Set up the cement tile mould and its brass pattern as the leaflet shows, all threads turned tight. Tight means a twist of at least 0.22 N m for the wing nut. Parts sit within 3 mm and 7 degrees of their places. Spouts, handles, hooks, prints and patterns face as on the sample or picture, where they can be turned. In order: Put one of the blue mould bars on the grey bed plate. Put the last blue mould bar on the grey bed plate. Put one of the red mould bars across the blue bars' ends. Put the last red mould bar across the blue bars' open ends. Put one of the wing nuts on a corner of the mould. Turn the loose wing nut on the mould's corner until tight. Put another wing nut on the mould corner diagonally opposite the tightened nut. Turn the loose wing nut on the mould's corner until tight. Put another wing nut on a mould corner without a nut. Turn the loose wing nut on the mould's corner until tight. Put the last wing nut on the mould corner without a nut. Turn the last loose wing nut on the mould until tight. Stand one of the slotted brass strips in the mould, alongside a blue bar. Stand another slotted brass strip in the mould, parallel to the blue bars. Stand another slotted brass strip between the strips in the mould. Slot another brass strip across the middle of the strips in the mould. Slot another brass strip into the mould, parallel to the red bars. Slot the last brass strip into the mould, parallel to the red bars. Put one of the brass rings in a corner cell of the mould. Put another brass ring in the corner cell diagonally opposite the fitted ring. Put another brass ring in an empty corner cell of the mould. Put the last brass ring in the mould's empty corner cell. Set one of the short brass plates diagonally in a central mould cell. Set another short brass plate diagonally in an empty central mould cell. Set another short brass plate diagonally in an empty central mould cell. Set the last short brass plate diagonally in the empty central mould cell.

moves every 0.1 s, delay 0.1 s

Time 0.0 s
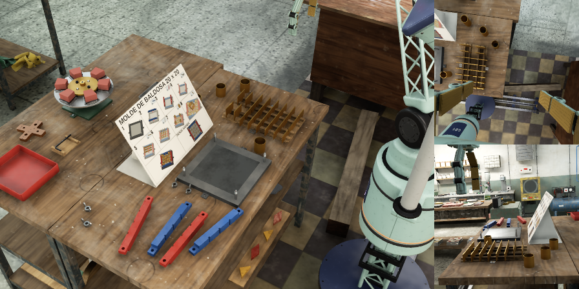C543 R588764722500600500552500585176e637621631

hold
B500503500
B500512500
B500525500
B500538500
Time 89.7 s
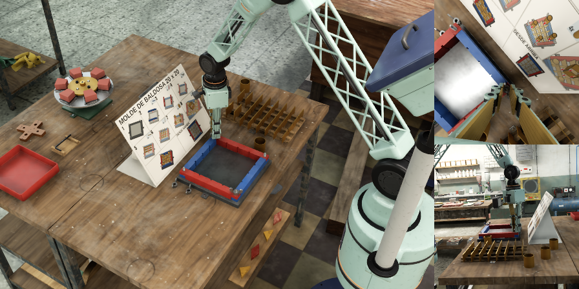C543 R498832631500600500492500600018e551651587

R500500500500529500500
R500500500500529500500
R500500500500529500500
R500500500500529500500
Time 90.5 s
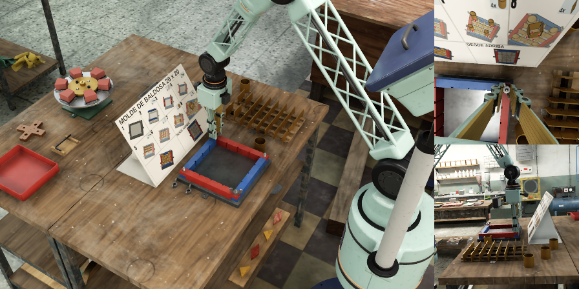C543 R498832631500600500548500588019e551651587

hold
hold
R500500500500499500523
hold
hold
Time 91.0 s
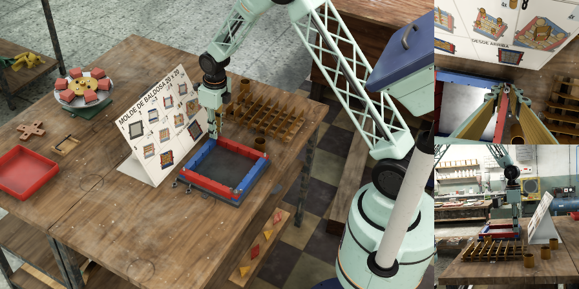C543 R498832631500600500547500588023e551651587

hold
hold
R500494500
R500485500500499500495
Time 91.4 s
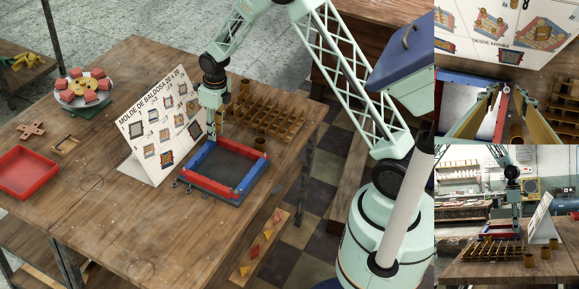C543 R498831631500600500547500588042e551651587

R497478496500496500500
R493479490500491500500
R486486480500482500500
R480494470500473500500
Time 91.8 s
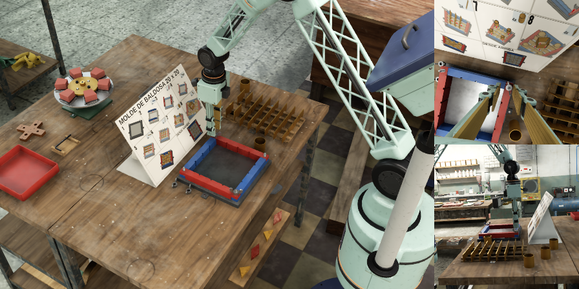C543 R495823627500600500535500594037e553646582

R475498463500467499500
R473500460500464499500
R472500458499463500500
R471500458499463501500
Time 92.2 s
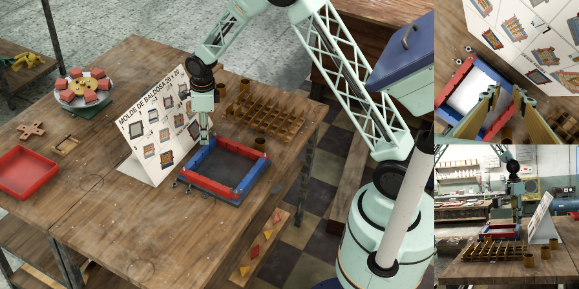C543 R485823611501600501485499599037e546646572

R471500459499463501500
R472500459499463500500
R472500459499463500500
R472500458498463501500
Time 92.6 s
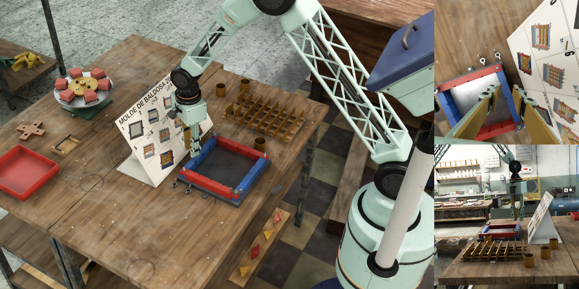C543 R473823594501600502437499577037e540647561

R473501459498464501500
R474502461499465501500
R478508467499471501500
R484516475499478501500
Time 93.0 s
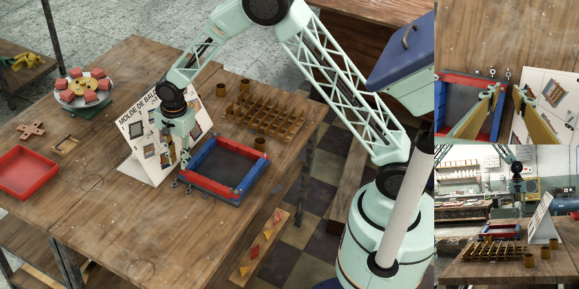C543 R462824578500600502407500538037e533649552

R490522486498487501500
R496520494
R500513500
R500507501
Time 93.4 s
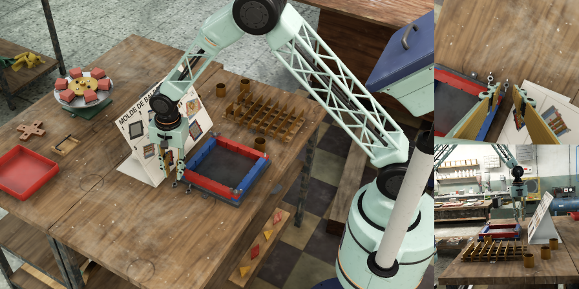C543 R460831574500600500404500527037e529653551

R501503500500500500500
R500501500500500500500
R500500500
hold
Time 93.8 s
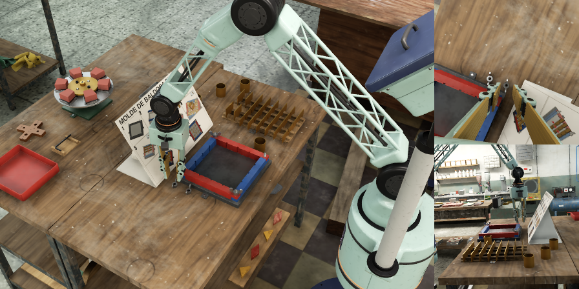C543 R460832574500600500404500527037e528654552

hold
R500505500
R500512500
R500520500
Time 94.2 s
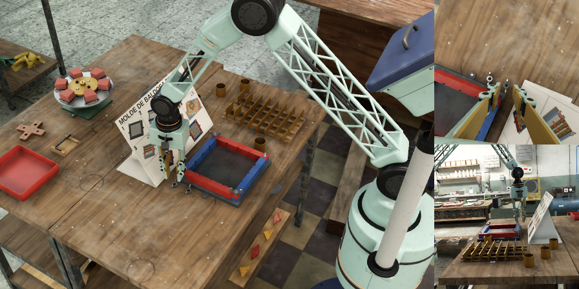C543 R460834574500600500404500527037e527655552

R501524500
R501522500
R500518500
R500511500
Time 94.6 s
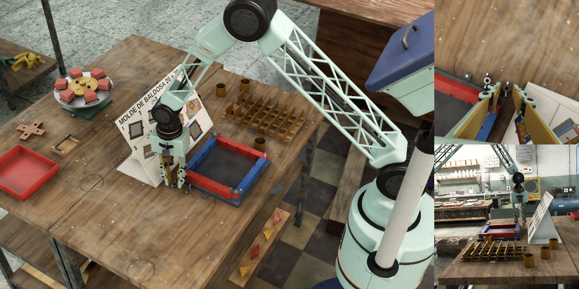C543 R460843574500600500404500527037e522660554

hold
R500500500
R500500500500501500472
hold
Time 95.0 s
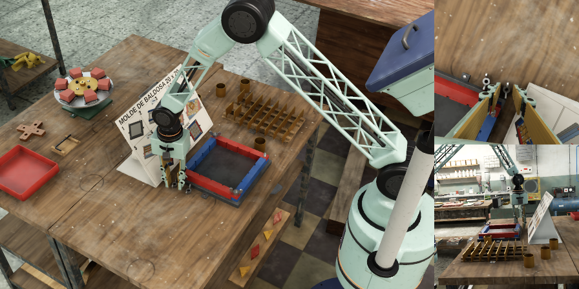C543 R460844574500600500404500527037e521661554

R500500500500500500500
hold
hold
hold
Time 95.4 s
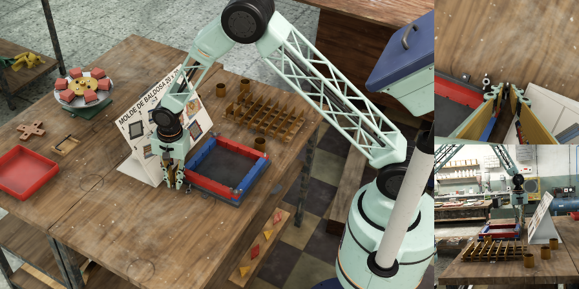C543 R460844574500600500404500527020e521661554

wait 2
R500490500
R500479501
R502463502
R504456504
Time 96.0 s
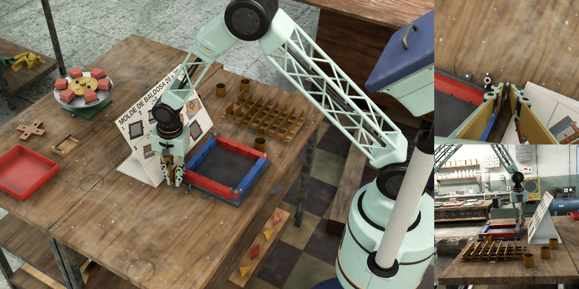C543 R460839574500600500404500527020e524659553

R508456507
R512465511
R517482516500499499500
R519496518
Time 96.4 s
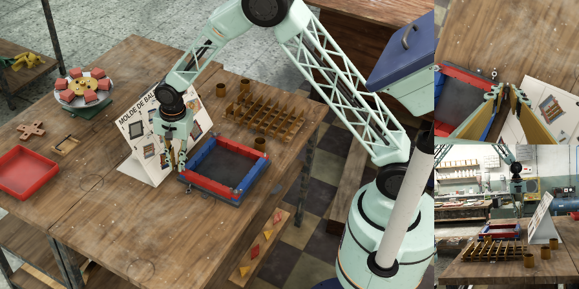C543 R465822579499600500404499527020e536647553

R514509514
R507512507500500499500
R502510503
R501505501
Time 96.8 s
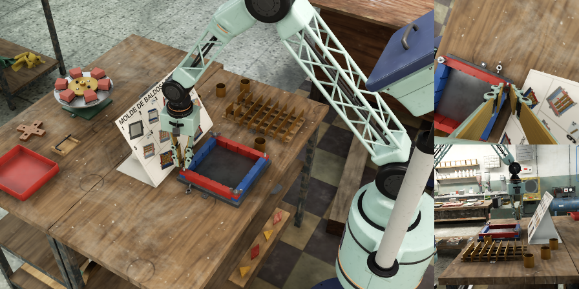C543 R469826583500600500404500527020e536648556

R501502500
hold
hold
hold
R500502501
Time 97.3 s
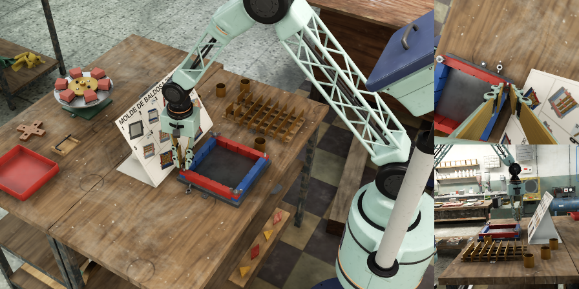C543 R469826583500600500404500526020e536648556

R499505501
R499508501
R500508500
R500507500
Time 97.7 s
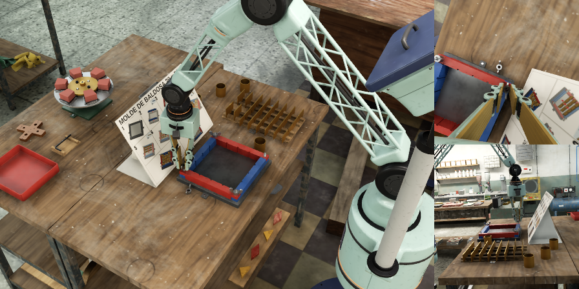C543 R469829583500600500404500526020e534650557

R500506500500501501500
R500504500500510500500
R500502500500520500500
R500501500500531500500
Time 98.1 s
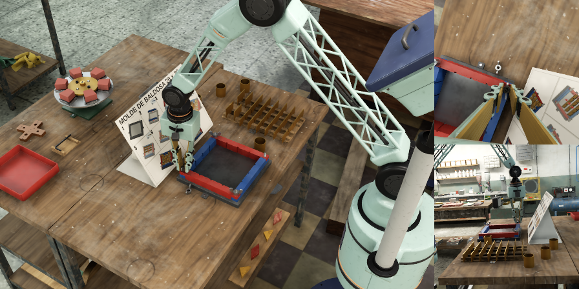C543 R469830583500600500408500539020e533650557

R500501500500537500500
R500501500500541500500
R499501500500542500500
R499501501500542500500
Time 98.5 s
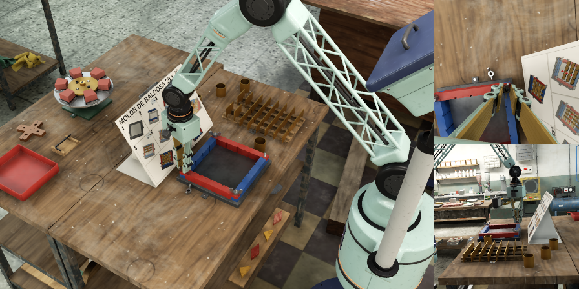C543 R469831583500600500437500578020e533651557

R499501501500541500500
R499501501500541500500
R499501501500541500500
R499501501500541500500
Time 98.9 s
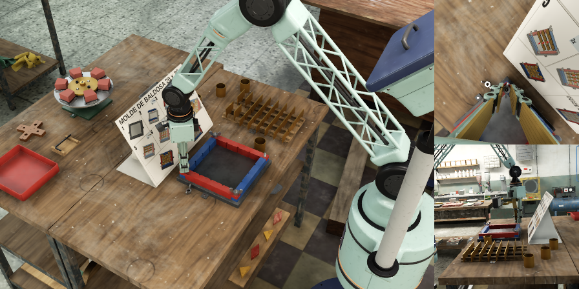C543 R469831583500600500499500600020e533651557

R499501501500542500500
R499501501501542500500
R499501501500541500500
R499501501500541500500
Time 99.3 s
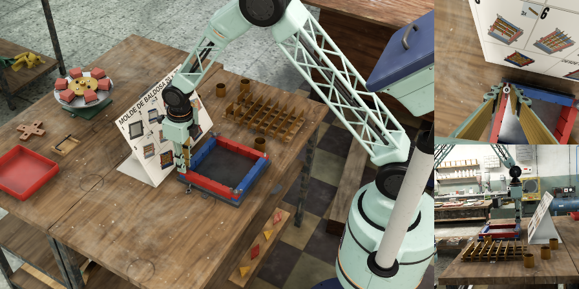C543 R469831583500600500549500587020e533651557

R499501501500541500500
R499501501501535500500
R500501501501527500500
R500501501501515500500
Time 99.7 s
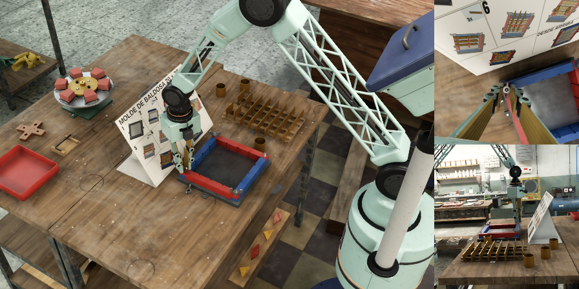C543 R469831583500600500589500546020e533651557

hold
hold
R500500500500500500500
hold
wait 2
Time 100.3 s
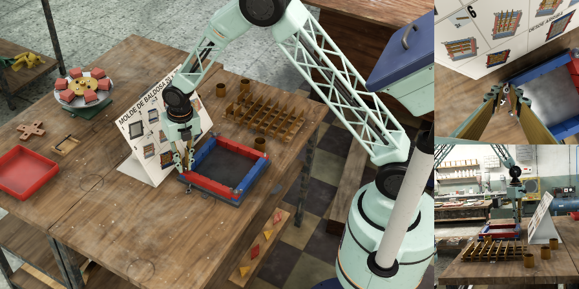C543 R469831583500600500591500542020e533651557

R500500500500500500514
R500500501
hold
hold
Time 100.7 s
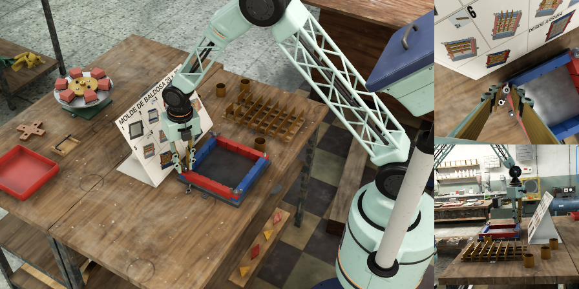C543 R469831583500600500591500542034e533651557

hold
R498492499
R496482498
R488479495
R480486491
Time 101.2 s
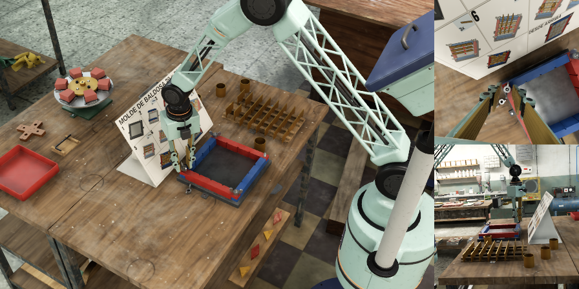C543 R468827583500600500591500542034e535649556

R482495492
R491499495
hold
R500500500500500501466
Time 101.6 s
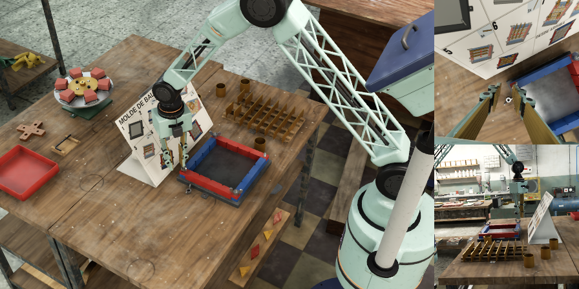C543 R462823580501600500591499542034e534649554

hold
hold
hold
hold
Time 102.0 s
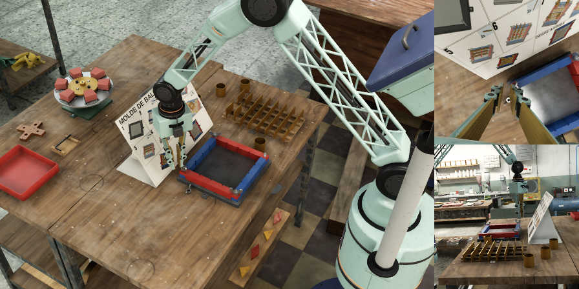C543 R462823580500600500591500542004e534649554

hold
R500501500
R499507502
R499515504
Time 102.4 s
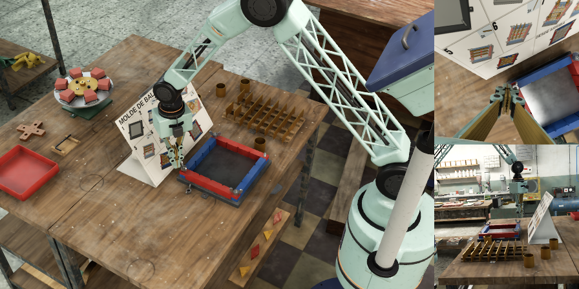C543 R462824580500600500591500542000e533649554

R500516514
R503509524
R512502526
R522500520
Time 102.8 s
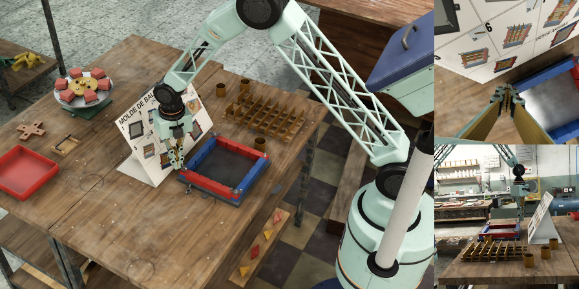C543 R463829587500600500591500542000e532652560

R530499506
R531500494
R524500480
R513499471
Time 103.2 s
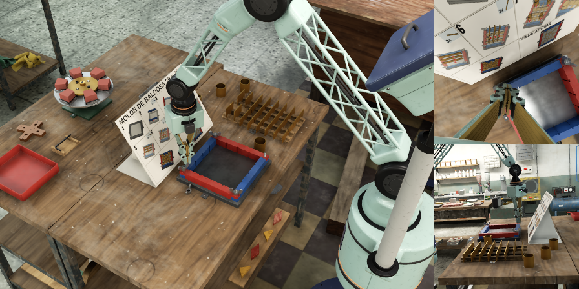C543 R474829589499600500591501541000e538647560

R498500469
R485500473
R474501483
R469500495
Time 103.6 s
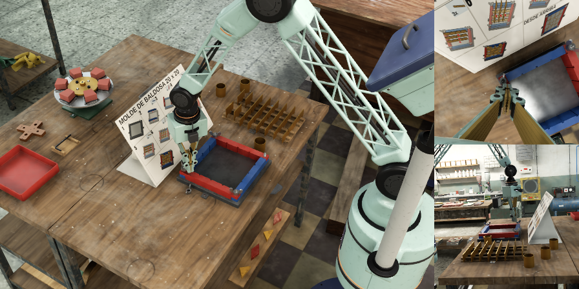C543 R473829578500600501591500541000e535648552

R470501510
R478501523
R491499530
R505500531
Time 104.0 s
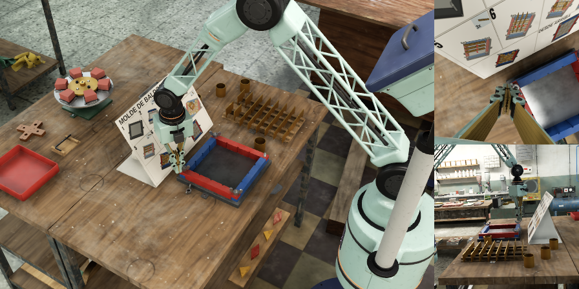C543 R462829582501600500591499542000e531653556

R519500524
R528501515
R531500500
R529499487
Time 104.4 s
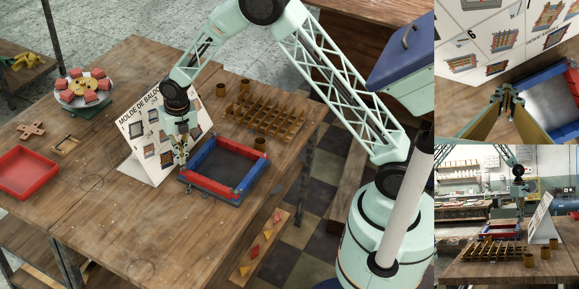C543 R470829591499600499591501541000e536650561

R518500475
R507500468
R492500470
R479500477
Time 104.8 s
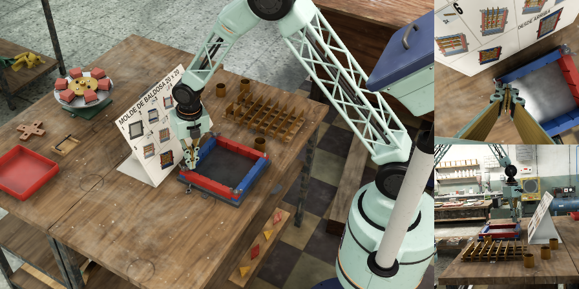C543 R476829581499600501591501542000e537646555

R471500490
R467500501
R473500517
R483500528
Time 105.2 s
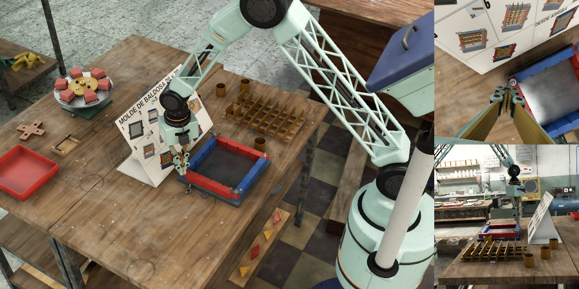C543 R464829577501600501591499542000e531651553

R498500532
R512501529
R524500519
R530500508
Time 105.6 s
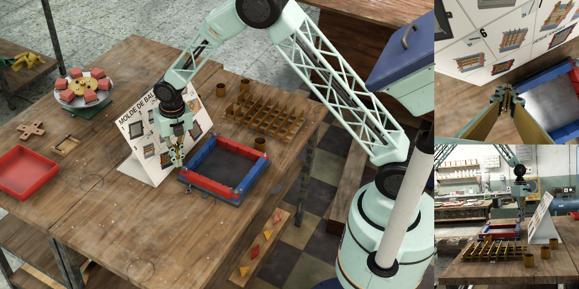C543 R465829589500600499591500542000e533652561

R530499493
R525499480
R512500471
R499500468
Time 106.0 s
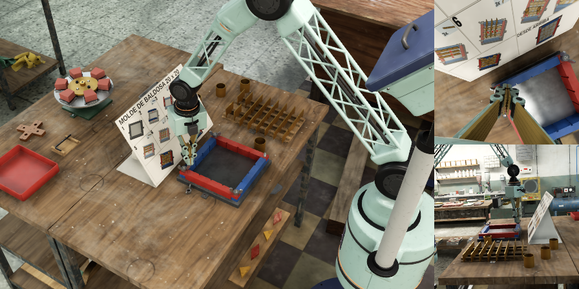C543 R476829586499600500591501541000e538646558

R484500474
R474500482
R469500496
R469501509
